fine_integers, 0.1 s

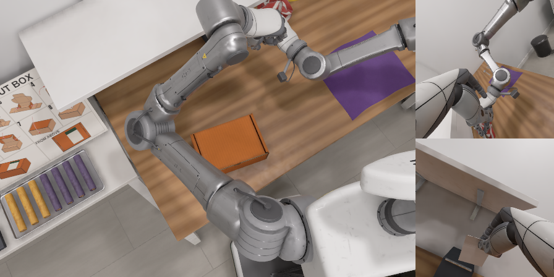R 688 86 197, 64 45 -63, 62 18 76, 0, tips 17 43 133, 19 55 135, 7 49 68, -11 47 60. L 541 100 334, 18 -13 -98, -6 99 -14, 18, tips 15 -27 134, 17 -75 135, 7 -47 80, -11 -44 72. Base. Camera 49 334 1136, 32 -4 -95, -21 -98 -3
68776,8611,19685,14289,21465,11530,0,1745,4346,13334,1889,5503,13494,709,4870,6763,-1065,4700,6026,54144,10003,33390,-1113,29576,-2023,1786,1467,-2685,13408,1664,-7461,13531,678,-4721,8030,-1083,-4352,7156,0,0,0

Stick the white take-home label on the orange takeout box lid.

68864,8497,19616,14281,21464,11529,0,1745,5545,12932,2045,4315,13000,707,4872,6754,-1064,4707,6029,54254,9866,33341,-1113,29580,-2013,1787,1455,-2711,13404,1608,-7464,13520,656,-4736,8024,-1084,-4352,7165,-1216,716,-1
